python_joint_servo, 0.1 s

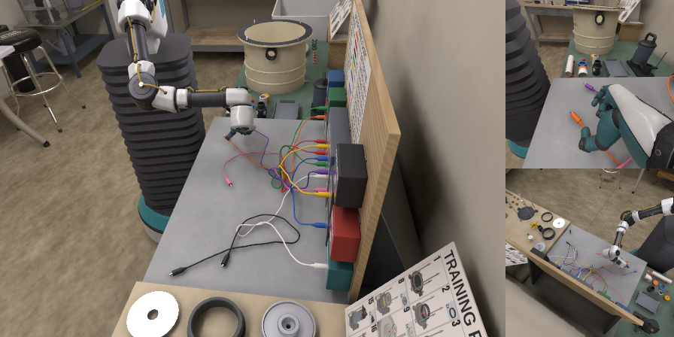R joints -1 53 87 101 -89 -47, 301 -373 830, -44 32 -84, 59 81 0, 29, tips 16 16 110, 16 77 110, 6 43 74, -10 41 66, -21 40 59. Torso joints 379. Base. Camera 306 -1494 1583, 4 77 -64, 99 -10 -5
arm.servo_j([-0.013, 0.925, 1.522, 1.757, -1.553, -0.824])
arm.gripper.move(0.029)
arm.move_thumb(0.016, 0.016, 0.110)
arm.move_index(0.016, 0.077, 0.110)
arm.move_middle(0.006, 0.043, 0.074)
arm.move_ring(-0.010, 0.041, 0.066)
arm.move_little(-0.021, 0.040, 0.059)
torso.move(0.379)
base.move(0.000, 0.000, 0.000)

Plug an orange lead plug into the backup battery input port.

arm.servo_j([-0.055, 0.931, 1.553, 1.764, -1.520, -0.825])
arm.gripper.move(0.019)
arm.move_thumb(0.016, 0.022, 0.106)
arm.move_index(0.017, 0.071, 0.107)
arm.move_ring(-0.010, 0.041, 0.065)
